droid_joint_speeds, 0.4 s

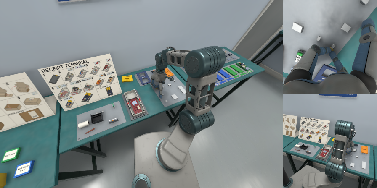R joints 42 -60 19 107 0 54 -78, 538 -4 21, 0 0 -100, -9 100 0, 1, tips 0 -9 157, 115 0 145, 0 11 158, -115 0 145. Torso joints 477. Base. Camera 13 158 637, 59 -4 -81, -6 -100 0

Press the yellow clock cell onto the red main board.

[-0.06, 0.00, -0.26, -0.05, 0.00, 0.30, 0.21, 1.00, 0.000, 0.000, 0.000, -0.002, 0.000, 0.003, 0.000, 0.000, 0.000, 0.000, 0.000, 0.000, 0.000, 0.000, 0.000, 0.000]
